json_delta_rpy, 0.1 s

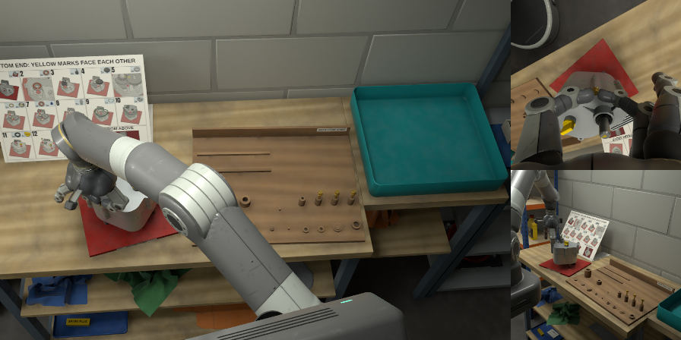R 612 404 166, 0 0 -100, 58 82 0, 4, tips 0 -15 158, 30 103 172, 0 13 160, -30 105 172. Base. Camera -160 240 1441, 52 -15 -84, -21 -98 4

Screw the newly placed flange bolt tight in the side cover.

{"arm": {"position": {"x": -0.9, "y": 0.3, "z": 0.1}, "rotation": {"roll": 0.0, "pitch": 0.0, "yaw": 11.1}, "grip": 0.07, "thumb": {"thumb_x": 0.0, "thumb_y": -1.0, "thumb_z": -0.1}}}
